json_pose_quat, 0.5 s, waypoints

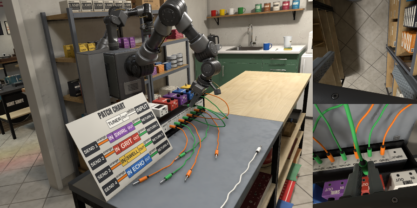R 156 -545 169, -18 45 -88, -92 -39 -1, 13. L 527 285 405, 0 0 -100, 0 100 0, 110. Base. Camera -679 -1401 576, 55 77 -31, 79 -60 -9
{"right": {"position": [0.156, -0.545, 0.169], "rotation": [0.141, -0.807, 0.535, 0.205], "gripper": 0.013}, "left": {"position": [0.527, 0.285, 0.405], "rotation": [0.000, 0.000, 1.000, 0.000], "gripper": 0.110}, "base": [0.000, 0.000, 0.000]}

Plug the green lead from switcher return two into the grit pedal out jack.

{"right": {"position": [0.155, -0.508, 0.150], "rotation": [0.164, -0.770, 0.575, 0.222], "gripper": 0.000}, "left": {"position": [0.528, 0.285, 0.404]}, "base": [0.000, 0.000, 0.001]}
